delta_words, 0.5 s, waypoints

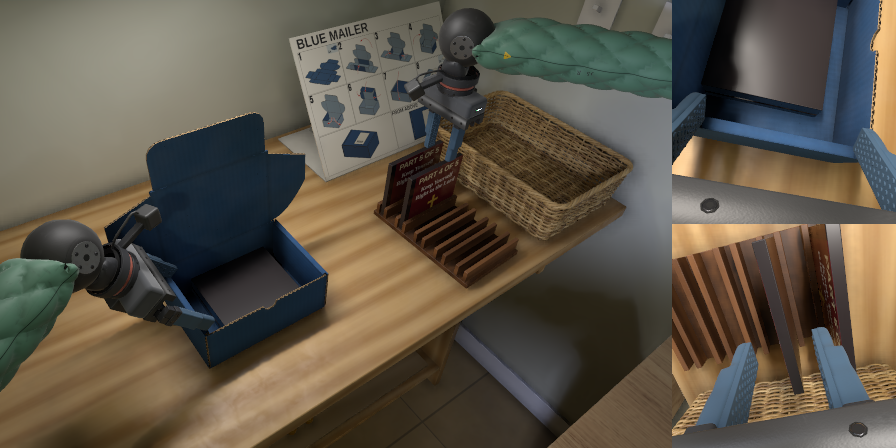R 231 575 851, 0 100 0, -63 0 78, 42. L -180 651 540, 52 76 39, 61 0 -80, 110. Base. Camera 751, 5 67 74, 100 -7 0

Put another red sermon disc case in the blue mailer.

R left 2 down 27 near 3 tipaway 0 L right 2 down 8 tipnear 1 open 1 B500500500
